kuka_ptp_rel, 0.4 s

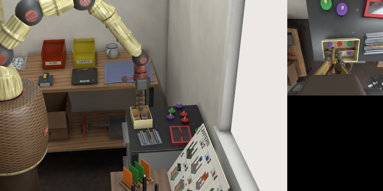R joints -27 42 28 77 0 33 11, 603 296 69, 0 0 -100, 28 -96 0, 1. Torso joints 414. Camera 864 -1671 1255, -11 86 -49, 99 12 0

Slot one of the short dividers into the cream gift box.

PTP_REL {A1 -0.01, A2 0.36, A3 0.28, A4 -0.08, A5 -0.05, A6 -0.70, A7 -0.25}
GRIP(0.0)
